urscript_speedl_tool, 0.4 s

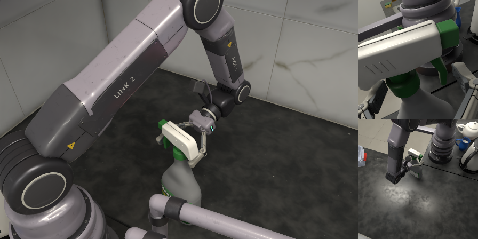R -12 534 480, -66 31 -68, -72 0 70, 80. Camera 1582, 0 68 74, 100 0 0

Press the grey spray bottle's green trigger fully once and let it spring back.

speedl(in_tool([0.002, 0.000, 0.000, 0.00, 0.02, 0.01]), a=5)
rq_move(56)
